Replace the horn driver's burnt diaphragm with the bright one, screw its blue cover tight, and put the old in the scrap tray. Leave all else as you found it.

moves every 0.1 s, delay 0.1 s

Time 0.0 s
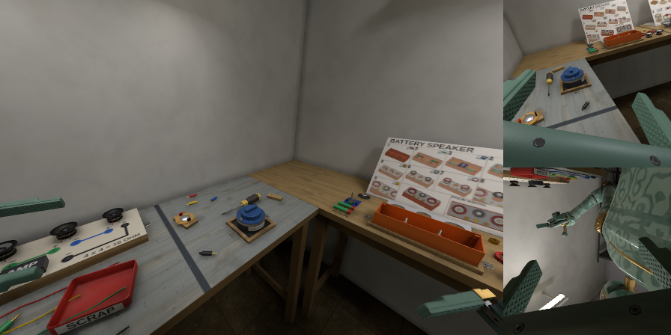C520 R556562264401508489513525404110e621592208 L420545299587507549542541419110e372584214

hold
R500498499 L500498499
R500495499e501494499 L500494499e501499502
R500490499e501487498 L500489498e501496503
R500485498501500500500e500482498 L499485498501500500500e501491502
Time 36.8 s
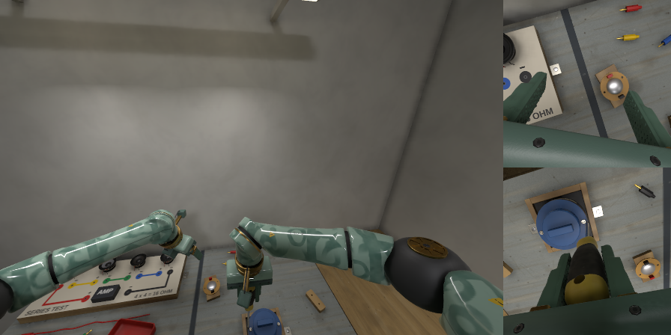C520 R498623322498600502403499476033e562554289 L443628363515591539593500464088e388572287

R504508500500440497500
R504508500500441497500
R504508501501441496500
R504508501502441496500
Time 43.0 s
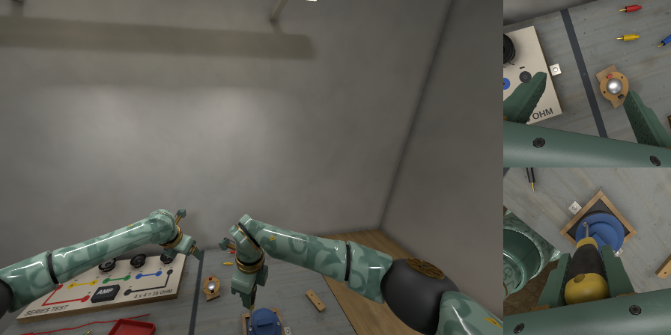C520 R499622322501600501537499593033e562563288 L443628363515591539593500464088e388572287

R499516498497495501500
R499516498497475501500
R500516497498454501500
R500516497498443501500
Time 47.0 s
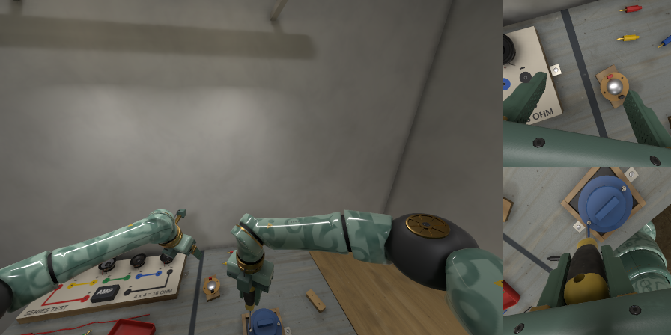C520 R499622321499600499588501453033e559543289 L443628363515591539593500464088e388572286

R500501499500554500500
R500501499500553500500
R500501500500553501500
R500502500500553501500
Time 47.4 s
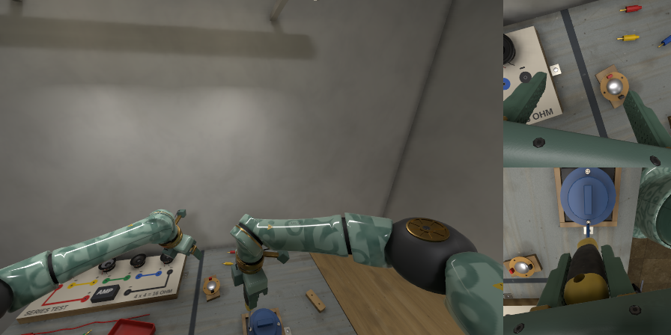C520 R499622322499600500517500402033e560545289 L443628363515591539593500464088e388572286

R500502500500553501500
R500502500500554501500
R500502500500554501500
R500502500500554500500
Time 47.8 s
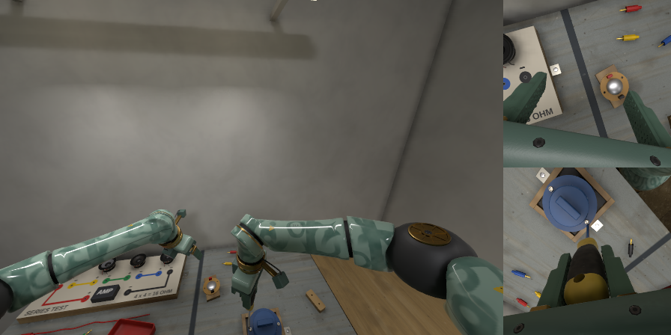C520 R499622321498600500441499419033e561548289 L443628363515591539593500464088e388572286

R500502500500553500500
R500500500500554500500e501511500
R500500500499554500500
R501500500499554501500
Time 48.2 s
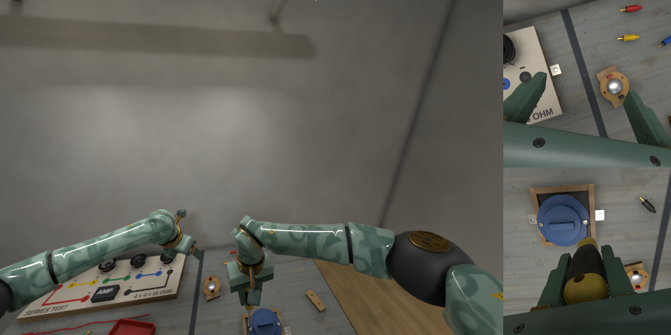C520 R499623322498600500401498487033e562552289 L443628363515591539593500464088e388572286

R500501500500553501500
R500500499500553500500
R500500498499553500500
R499500499499554501500
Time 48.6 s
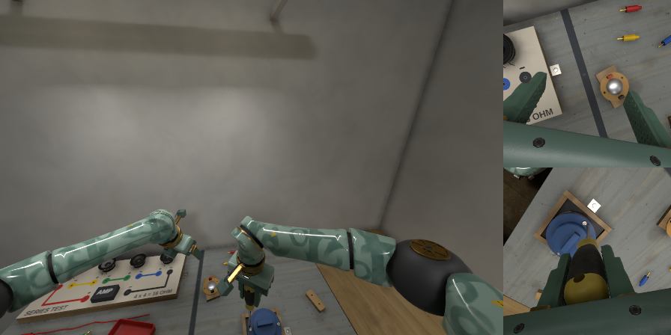C520 R499623322498600501422498562033e563555289 L443628363515591539593500464088e388572286

R500501500499554501500
R500501499499553501500
R500501499499553500500
R500501499498548500500
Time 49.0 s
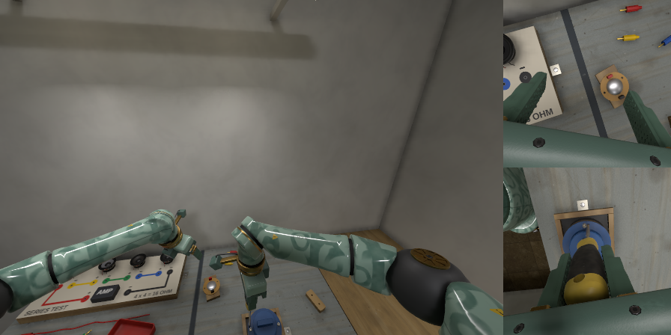C520 R499623322498600501491498600033e563560288 L443628363515591539593500464088e388572286

R500501499498540501500
R500502498499528501500
R500502498499518501500
R500502498499509500500
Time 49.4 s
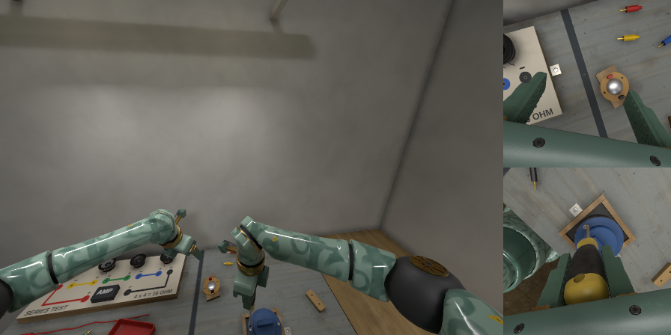C520 R499623322498600502534499594033e563562288 L443628363515591539593500464088e388572286

R500502499499503500500
hold
hold
R500498498
